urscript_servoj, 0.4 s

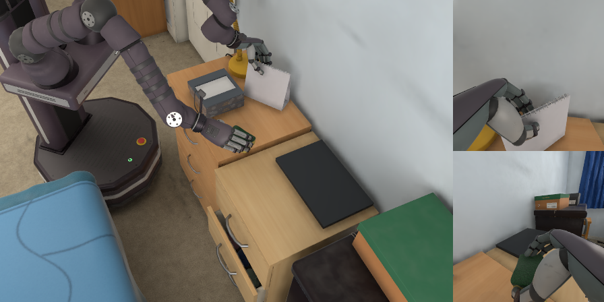R joints -17 58 -41 89 143 35 -95, 785 -150 74, 47 53 -71, 86 -46 23, 66, tips 16 2 139, 21 80 140, 4 87 141, -13 94 136, -27 80 121. L joints -15 50 -8 78 100 -41 -36, 782 132 134, 54 -21 -82, -37 -93 -1, 15, tips 15 -27 139, 21 -56 140, 4 -56 140, -12 -54 137, -28 -54 121. Torso joints 410. Camera 1047 -1048 1169, -20 59 -78, 94 33 0
servoj([-0.2972, 1.0046, -0.7134, 1.5494, 2.5008, 0.6102, -1.6604]) # right
rq_move(107) # right
set_thumb([0.016, 0.002, 0.139]) # right
set_index([0.021, 0.080, 0.140]) # right
set_middle([0.004, 0.087, 0.141]) # right
set_ring([-0.013, 0.094, 0.136]) # right
set_little([-0.027, 0.080, 0.121]) # right
servoj([-0.2700, 0.8652, -0.1404, 1.3549, 1.7454, -0.7099, -0.6245]) # left
rq_move(222) # left
set_thumb([0.015, -0.027, 0.139]) # left
set_index([0.021, -0.056, 0.140]) # left
set_middle([0.004, -0.056, 0.140]) # left
set_ring([-0.012, -0.054, 0.137]) # left
set_little([-0.028, -0.054, 0.121]) # left
set_torso([0.410])

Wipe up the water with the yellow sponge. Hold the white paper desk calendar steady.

servoj([-0.2282, 1.0427, -0.7053, 1.4111, 2.4909, 0.5183, -1.5928]) # right
rq_move(140) # right
set_thumb([0.015, 0.007, 0.139]) # right
set_middle([0.004, 0.083, 0.141]) # right
set_ring([-0.013, 0.092, 0.136]) # right
set_little([-0.027, 0.081, 0.121]) # right
rq_move(254) # left
set_thumb([0.015, -0.032, 0.139]) # left
set_index([0.021, -0.055, 0.140]) # left
set_middle([0.004, -0.054, 0.140]) # left
set_ring([-0.013, -0.053, 0.137]) # left
